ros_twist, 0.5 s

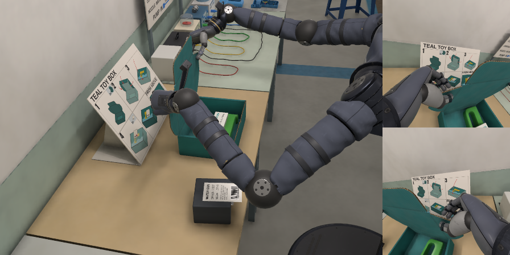R 731 -75 250, -21 76 -62, 96 26 0, 15, tips 15 31 124, 21 61 125, 4 61 125, -12 60 122, -28 63 109. L 651 222 251, 20 -76 -61, -97 -26 1, 14, tips 15 -32 125, 21 -61 125, 4 -61 125, -13 -60 122, -27 -63 109. Base. Camera 0 1152 966, 43 -68 -59, -87 -49 -6

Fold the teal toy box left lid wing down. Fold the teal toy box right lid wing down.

right_twist: {linear: {x: 0.000, y: 0.003, z: -0.002}, angular: {x: 0.00, y: 0.00, z: 0.00}}
right_gripper: {position: 0.000}
right_thumb: {thumb_x: 0.000, thumb_y: 0.012, thumb_z: 0.000}
right_index: {index_x: 0.000, index_y: -0.017, index_z: 0.000}
right_middle: {middle_x: 0.000, middle_y: -0.015, middle_z: 0.000}
right_ring: {ring_x: 0.000, ring_y: -0.015, ring_z: 0.000}
right_little: {little_x: -0.001, little_y: -0.016, little_z: 0.000}
left_twist: {linear: {x: 0.001, y: -0.003, z: -0.003}, angular: {x: 0.00, y: 0.00, z: 0.00}}
left_gripper: {position: 0.000}
left_thumb: {thumb_x: 0.001, thumb_y: -0.016, thumb_z: 0.000}
left_index: {index_x: 0.000, index_y: 0.017, index_z: 0.000}
left_middle: {middle_x: 0.000, middle_y: 0.015, middle_z: 0.000}
left_ring: {ring_x: 0.000, ring_y: 0.011, ring_z: -0.002}
left_little: {little_x: -0.001, little_y: 0.016, little_z: 0.000}
cmd_vel: {linear: {x: 0.000, y: 0.000}, angular: {z: 0.000}}
